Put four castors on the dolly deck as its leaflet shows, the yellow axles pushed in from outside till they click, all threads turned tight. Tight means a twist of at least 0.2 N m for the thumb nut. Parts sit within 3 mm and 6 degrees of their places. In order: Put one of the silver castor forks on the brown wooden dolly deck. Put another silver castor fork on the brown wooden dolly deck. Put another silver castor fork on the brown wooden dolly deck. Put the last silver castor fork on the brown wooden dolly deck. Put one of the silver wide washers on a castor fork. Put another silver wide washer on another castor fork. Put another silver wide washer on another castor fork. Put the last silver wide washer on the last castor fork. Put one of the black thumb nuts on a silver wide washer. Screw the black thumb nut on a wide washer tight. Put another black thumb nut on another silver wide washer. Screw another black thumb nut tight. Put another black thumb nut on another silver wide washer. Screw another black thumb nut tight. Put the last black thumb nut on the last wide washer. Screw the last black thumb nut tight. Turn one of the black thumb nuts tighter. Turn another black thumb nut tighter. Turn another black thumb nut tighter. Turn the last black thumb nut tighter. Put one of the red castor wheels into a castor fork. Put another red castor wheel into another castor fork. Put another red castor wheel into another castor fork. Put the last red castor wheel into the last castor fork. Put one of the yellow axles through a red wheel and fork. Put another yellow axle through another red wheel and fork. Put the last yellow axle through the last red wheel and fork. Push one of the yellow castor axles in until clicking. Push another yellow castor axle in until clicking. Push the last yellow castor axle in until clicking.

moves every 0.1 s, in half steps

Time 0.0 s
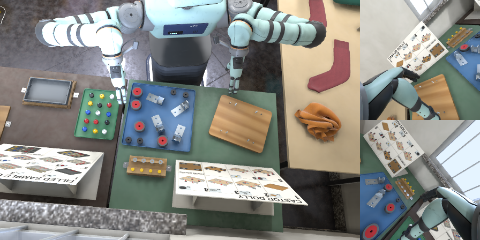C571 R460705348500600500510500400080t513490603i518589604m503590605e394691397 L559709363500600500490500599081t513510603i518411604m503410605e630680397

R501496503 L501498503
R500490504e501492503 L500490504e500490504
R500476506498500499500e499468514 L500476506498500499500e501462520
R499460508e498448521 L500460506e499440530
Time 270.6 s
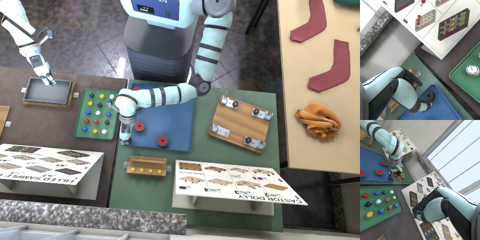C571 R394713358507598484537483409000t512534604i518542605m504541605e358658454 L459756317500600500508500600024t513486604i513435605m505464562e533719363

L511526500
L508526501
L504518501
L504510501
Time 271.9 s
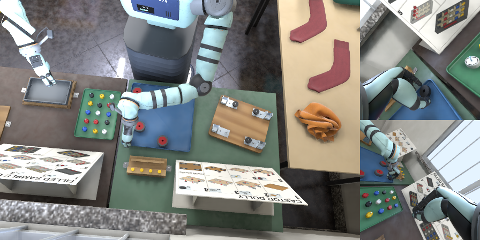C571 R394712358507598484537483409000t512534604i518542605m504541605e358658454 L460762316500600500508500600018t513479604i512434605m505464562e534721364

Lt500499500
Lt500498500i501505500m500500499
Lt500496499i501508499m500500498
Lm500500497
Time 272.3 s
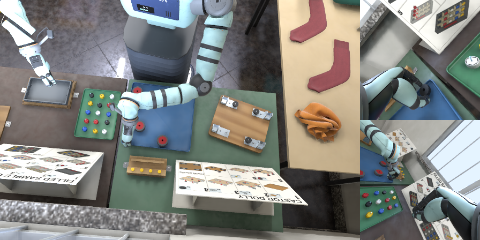C571 R394713358507598484537483409000t512534604i518542605m504541605e358658454 L460762316500600500508500600013t513476604i513438605m505464561e534720364

Lt501495499i501507499m500500497
Lm500500497
hold
Lt500495499i500506499m500500498
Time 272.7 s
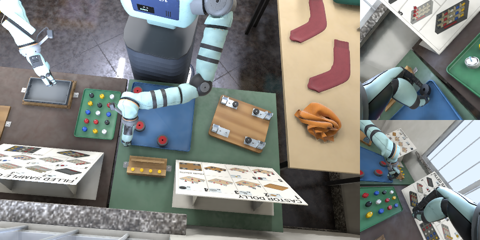C571 R394713358507598484537483409000t512534604i518542605m504541605e358658454 L460762317500600500508500600010t513475604i513440605m505464558e534720364

Lt500493498i500507499m500500498
Lt501492498i501508499m500500498
Lt501491498i501508499m500500498
Lm500500498
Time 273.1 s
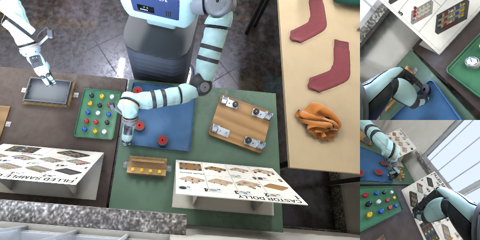C571 R394713358507598484537483409000t512534604i518542605m504541605e358658454 L460762317500600500508500600009t513474604i513441605m505464555e534720364

L504496501i501509498
L506478500t501491498m500499498
L512458503i501510498
L530442505500512500500t500492498i501508498
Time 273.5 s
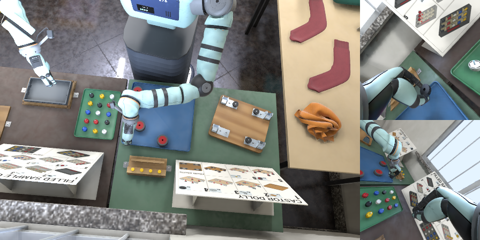C571 R394713358507598484537483409000t512534604i518542605m504541605e358658454 L462756317500600501510499600009t513474604i513442605m505463553e535720363

L549436506500524500500t500493498i501507499
L572444507500530500500t500492498i501508499e588486485
L591458508500534500500t500491497i501509498e609484491
L599476511500536500500
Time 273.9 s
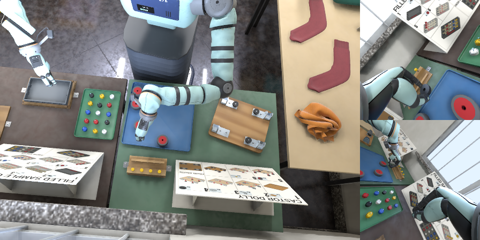C571 R395713358507598484537483409000t512534604i518542605m504541605e358658454 L479745318500600499533501594009t513473604i513442605m505463553e554718360

L603490510501536498500t501490497i502511497
L605496511503536499500
L607498512502536501500t501489497
L606498509500536500500
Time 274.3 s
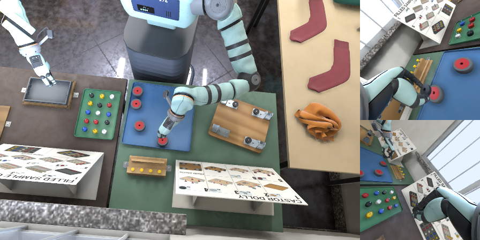C571 R394713358507598484537482409000t512534604i518542605m504541605e358658454 L501745320500600499558501582009t513474604i514442605m505463553e580714366

L606498509500536500500
L605498511502536501500
L605498511503536499500
L606498509501536498500
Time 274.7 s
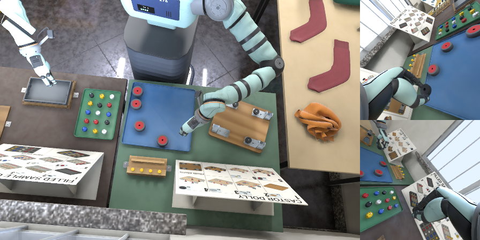C571 R395713358507598484537483409000t512534604i518542605m504541605e358658454 L524745322500600500578500563009t513474604i514442605m505463553e601704377

L606498509500534500500
L605498511502534501500e546464548
L606498509502536501500e534474544
L604502509500536500500e526484538
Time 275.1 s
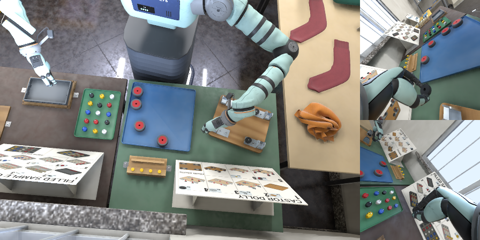C571 R395712358507598484537483409000t512534604i518542605m504541605e358658454 L547745324500600500592500540009t513474604i514442605m505463553e612696388

L599508511500534500500e519490529
L584518509501530498500
L568526507501524498500
L547530506500516500500
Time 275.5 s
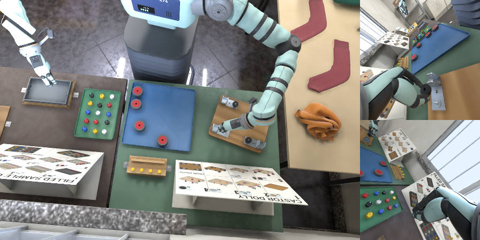C571 R395712358506598484537483409000t512534604i518542605m504541605e358659454 L564750325499600500598501520009t513474604i514442605m505463553e615695394

L531526504
L516514502501502498500t501491498i500508498
Lt501494499i499505499
Lt502495499i500504499m500500501
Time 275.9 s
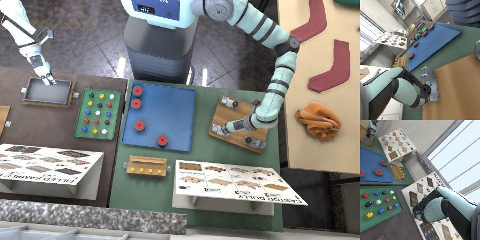C571 R395712358506598484537483409000t512534604i518542605m504541605e358659454 L567753326500600500598500518009t513474604i512442605m505463553e615697394

Lt501495499m500500502
hold
Lm500500502
hold
L497496501
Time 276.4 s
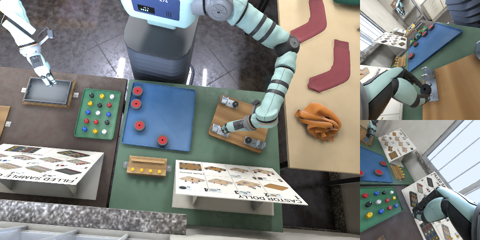C571 R395712358506598484537483409000t512534604i518542605m504541605e358659454 L567753326500600500598500518010t514474605i513441605m505463556e615697394

hold
hold
hold
L502498501
L505498498
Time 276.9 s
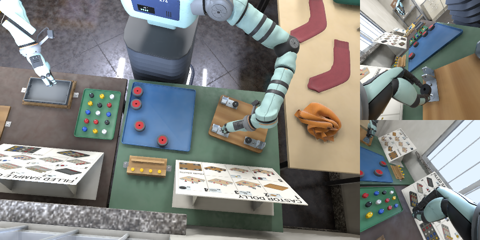C571 R395712358506598484537483409000t512534604i518542605m504541605e358659454 L567753325500600500598500518010t514474605i513441605m505463556e614697394

L506500496
L503504499
L500506500
L499508502
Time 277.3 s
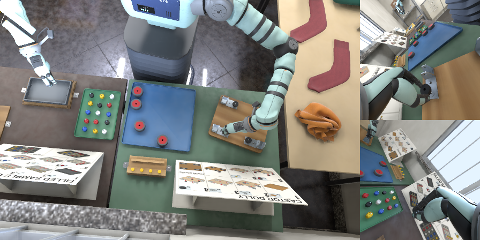C571 R395712358506598484537483409000t512534604i518542605m504541605e358659454 L567755324500600500598500518010t514474605i513441605m505463556e614698394

L499508502
L501508503t499495498
L501508503
L499504502
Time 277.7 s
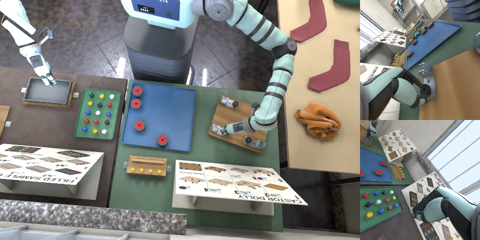C571 R395712358506598484537483409000t512534604i518542605m504541605e358659454 L567757324500600500598500518010t512474604i513441605m505463556e613700394

L499500502
hold
Lt500494499
hold
Lt500497500i500502500
Lt500501500i500499500
hold
Lt500502500i500498500
Lt500502500i500498500
Lt500503500i500497500
Lt500506500i500498500m500500502
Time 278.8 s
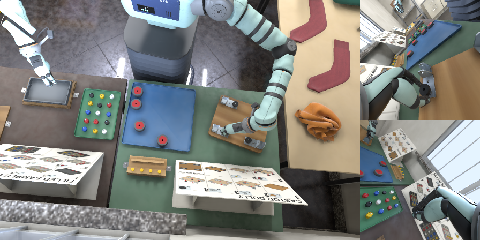C571 R395712358506598484537483409000t512534604i518542605m504541605e358659454 L567757324500600500598500518014t512477604i513438605m505463556e613700394

Li500500501m500501504
Lt501504500i500501500m500500504
Li500501500m500500504
Lm500500502
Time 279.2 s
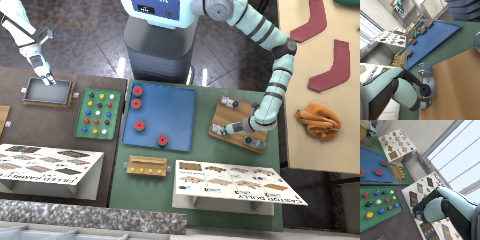C571 R395712358506598484537483409000t512534604i518542605m504541605e358659454 L567757324500600500598500518019t513482604i513438605m505463561e613700394

Lm500500502
L499484502500496500500
L499470502500494500500m500500501
L499472502500484500500
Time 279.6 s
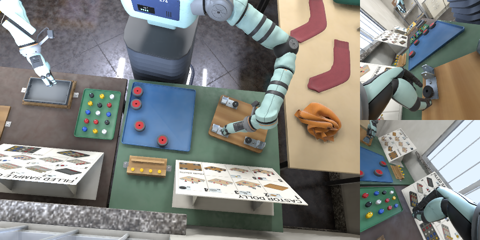C571 R395712358506598484537483409000t512534604i518542605m504541605e358659454 L567754324500600500598500522019t513483604i513438605m505463562e614698394

L501484503500468500500
L500490504500456500500
L501492503500450500500
L501492503500448500500
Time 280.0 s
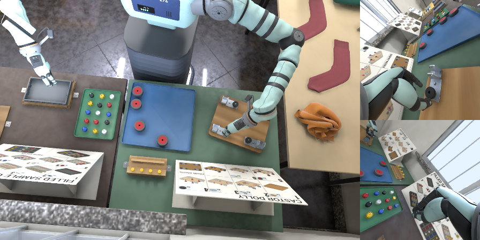C571 R395712358506598484537483409000t512534604i518542605m504541605e358659454 L568752325500600501584499554019t513483604i513438605m505463562e618693399

L499492504498448499500
L499494504497452501500
L499494504499458502500
L496498505500470500500
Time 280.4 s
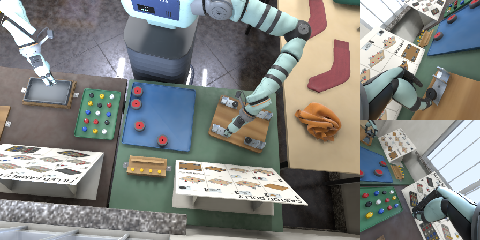C571 R395712358506598484537483409000t512534604i518542605m504541605e358659454 L567751325500600500561500579019t513483604i513438605m505463562e620685401

L495506507500484500500
L498508506500492500500
hold
hold
hold
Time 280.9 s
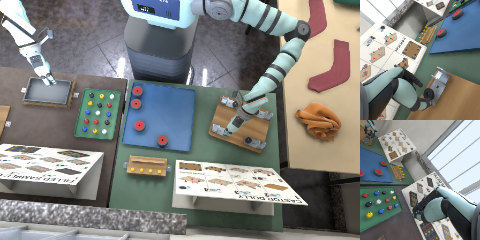C571 R395712358506598484537483409000t512534604i518542605m504541605e358659454 L567753325500600500557500582019t513483604i513438605m505463562e620685401

Le499516504
L499498502e498548516
Le493574523
L501498503e486586525
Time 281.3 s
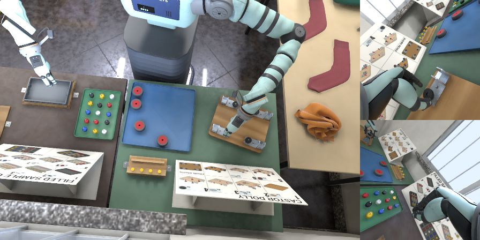C571 R395713358506598484537483409000t512534604i518542605m504541605e358659453 L566753326500600500557500582019t513483604i513438605m505463562e619694404

Le476592523
Le466594521
Le457592516
Le453584510
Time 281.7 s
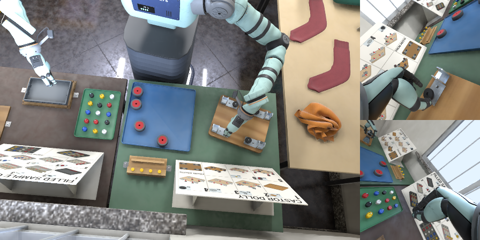C571 R395712358506598484537483409000t512534604i518542605m504541605e358659453 L567753326500600500557500582019t513483604i513438605m505463562e612714410

Le467552502
hold
hold
L501506503t500499500i500501500
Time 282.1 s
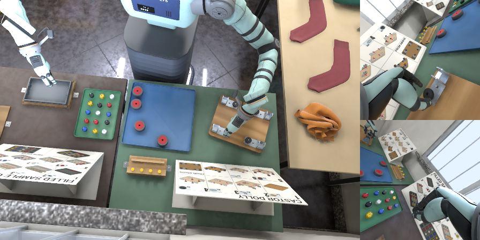C571 R395713358506598484537483409000t512534604i518542605m504541605e358659453 L566753326500600500557500582019t513483604i513438605m505463562e608721410

L501516503t500496500i500504500
L501516503t500499500i500501500
L500512500
hold
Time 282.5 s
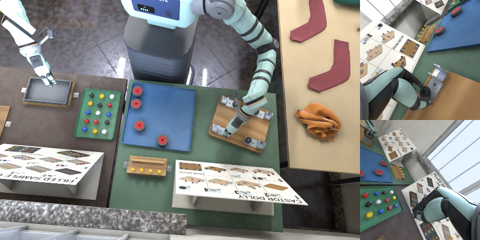C571 R395713358506598484537483409000t512534604i518542605m504541605e358659453 L567757326500600500557500582017t513481604i513440605m505463562e607723411

hold
Lt500498500i500503500
Lt500495500i500505500
hold
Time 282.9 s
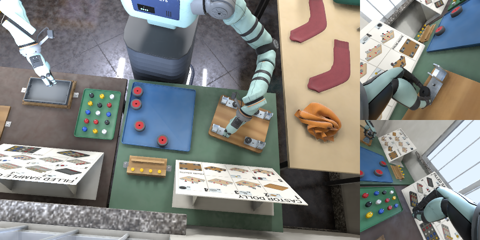C571 R395713358506598484537483409000t512534604i518542605m504541605e358659453 L567757326500600500557500582014t513479604i513442605m505463562e607723411

Lt500497499i500503499
Lt500494498i501506498m500500497
hold
L501496503500508500500t500494499i501506499
L501498503500546500500m500500497e502490479
L501498503500588500500
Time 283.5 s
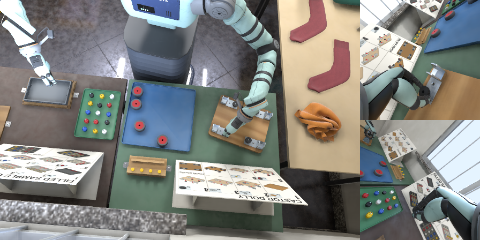C571 R395712358506598484537483409000t512534604i518542605m504541605e358659454 L567757326500600500569499572011t513477604i513443605m505463559e607722409

L501496503500606500500m500500497e494476433
L500496500499608502500
L499496502499608502500
L499496502500608500500m500499498
